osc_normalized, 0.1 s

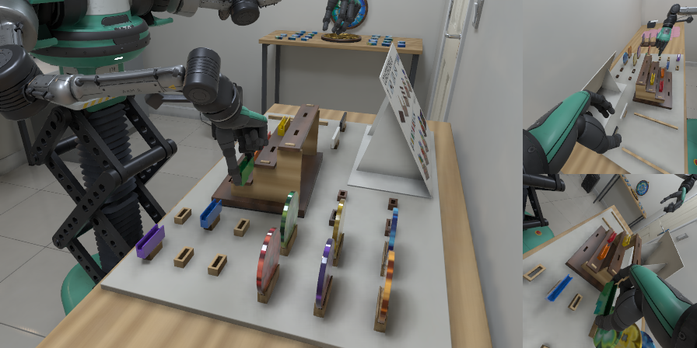R 572 -200 151, 21 4 -98, -20 98 0, 44, tips 15 7 124, 15 86 125, 6 45 63, -10 41 57, -22 41 51. L 501 429 315, -22 -31 -92, -82 57 0, 40, tips 15 -19 125, 23 -74 125, 6 -74 125, -10 -40 66, -22 -39 59. Base. Camera 929 -804 501, -42 78 -46, 88 47 1

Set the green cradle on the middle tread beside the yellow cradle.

[-0.018, 0.135, 0.036, 0.006, -0.005, 0.010, 0.41, 0.000, 0.000, 0.000, 0.000, 0.000, 0.000, 0.000, 0.000, 0.000, 0.000, 0.000, 0.000, 0.000, 0.000, 0.000, 0.000, 0.000, 0.000, 0.000, 0.000, 0.000, 0.16, 0.000, 0.000, 0.000, 0.000, 0.000, 0.000, 0.000, 0.000, 0.000, 0.000, 0.000, 0.000, 0.000, 0.000, 0.000, 0.000, 0.000, 0.000]
